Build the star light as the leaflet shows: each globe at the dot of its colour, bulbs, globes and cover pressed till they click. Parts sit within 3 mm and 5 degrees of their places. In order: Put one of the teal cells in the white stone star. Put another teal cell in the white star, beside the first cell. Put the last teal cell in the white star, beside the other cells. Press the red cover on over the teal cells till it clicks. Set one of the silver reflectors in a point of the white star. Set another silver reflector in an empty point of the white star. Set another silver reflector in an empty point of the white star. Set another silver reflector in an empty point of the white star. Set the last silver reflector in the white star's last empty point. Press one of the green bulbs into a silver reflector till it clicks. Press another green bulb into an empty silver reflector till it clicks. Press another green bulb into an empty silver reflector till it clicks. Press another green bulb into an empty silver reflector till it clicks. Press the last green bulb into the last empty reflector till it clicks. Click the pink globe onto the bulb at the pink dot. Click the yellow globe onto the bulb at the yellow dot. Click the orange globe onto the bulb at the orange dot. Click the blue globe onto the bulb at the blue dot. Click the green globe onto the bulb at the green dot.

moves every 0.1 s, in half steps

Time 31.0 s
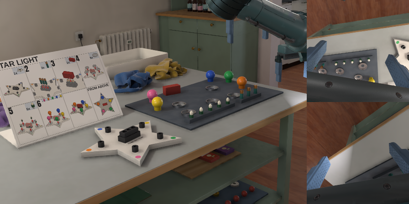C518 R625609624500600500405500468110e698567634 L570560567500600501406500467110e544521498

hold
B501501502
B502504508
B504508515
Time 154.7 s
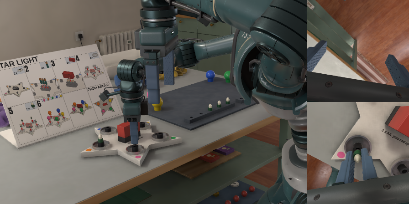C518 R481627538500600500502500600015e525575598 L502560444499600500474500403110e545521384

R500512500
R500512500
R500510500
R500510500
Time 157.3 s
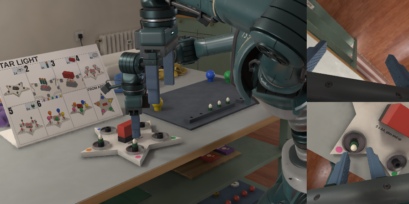C518 R483620541500600500502500600032e527572602 L502560444499600501474500403110e545521384

R559474572
R570490584
R572498587
R572500584
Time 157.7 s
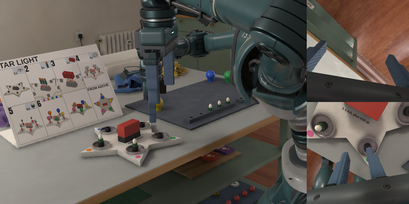C518 R497616557499600500502500600032e540571618 L502560444500600501474500403110e545521384

R571502586
R572502587
R572502587
R572500587
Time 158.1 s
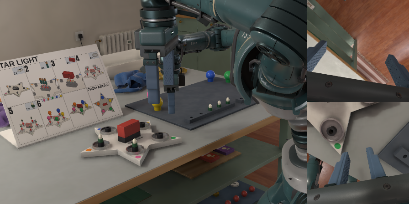C518 R512617576499600500502500600032e561569632 L502560444499600501474500403110e545521384

R571500586
R571500586
R571502586
R572500587
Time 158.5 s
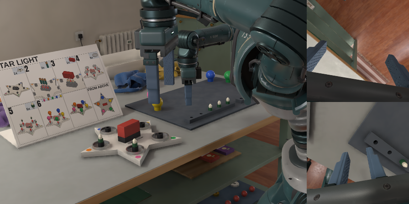C518 R527617594499600500502500600032e587563639 L502560444499600501474500403110e545521384

R572500587
R570502584
R565508580
R555514568
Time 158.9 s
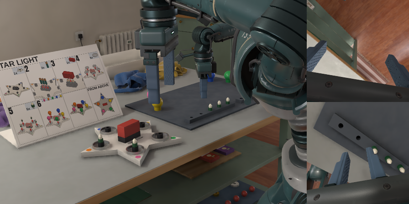C518 R542617612499600500502500600032e612553637 L502560444499600501474500403110e545521384

R541520547
R524520527
R511518512
R502510504
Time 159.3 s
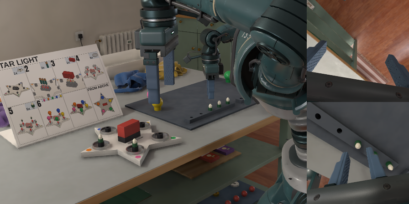C518 R548621619500600500502500600032e620549634 L502560444499600500474500403110e545521384

hold
hold
R499522499
R499542499
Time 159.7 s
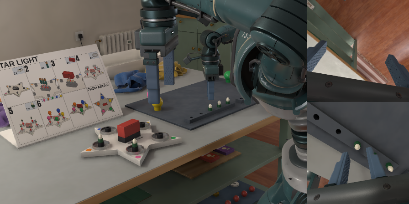C518 R548623619500600500502500600032e619549634 L502560444499600500474500403110e545521384

R500552500
R499548501
R499534501
R499518499
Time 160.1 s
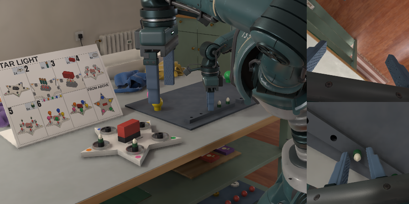C518 R548633619500600500502500600032e616551636 L502560444499600500474500403110e545521384

R500506500
hold
hold
hold
R500500500500500500468
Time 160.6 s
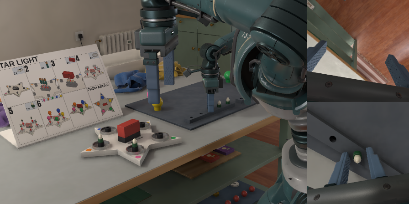C518 R548634619500600500502500600032e615551636 L502560444499600500474500403110e545521384

hold
hold
hold
hold
